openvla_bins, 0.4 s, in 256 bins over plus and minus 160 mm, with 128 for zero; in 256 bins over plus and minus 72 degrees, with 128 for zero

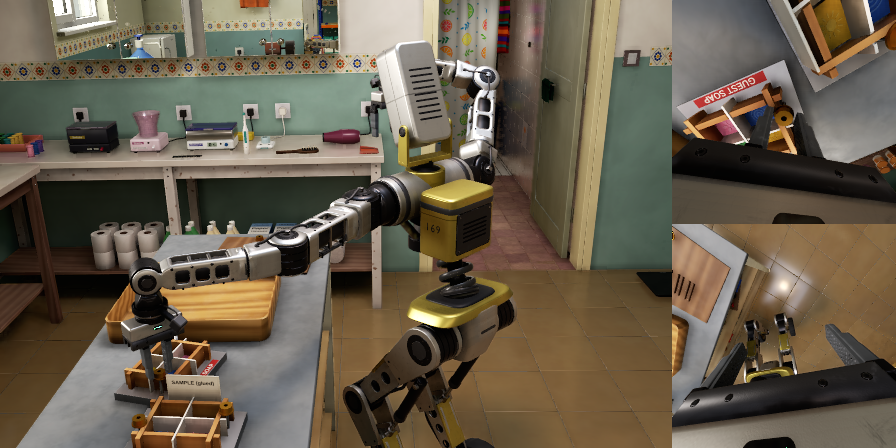R 164 -290 2091, 3 94 35, 75 -25 61, 110. L -362 297 1388, 3 94 35, -78 24 -58, 30. Base. Camera 831, -3 -94 -35

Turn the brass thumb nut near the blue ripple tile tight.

128 128 128 128 128 128 255 128 128 128 126 57 101 69 128 128 128
